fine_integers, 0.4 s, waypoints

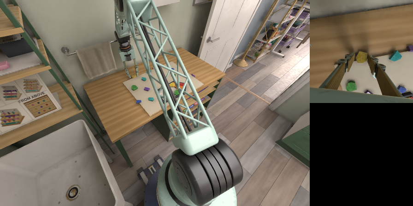R 920 -249 39, -8 -7 -99, -32 -94 9, 57. Base. Camera 41 164 784, 50 -38 -77, -60 -80 0
91980,-24914,3892,30144,-5060,-1094,5680,0,0,0

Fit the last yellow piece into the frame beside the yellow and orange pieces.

91970,-24912,3948,30108,-5143,-1034,3179,-33,5,1
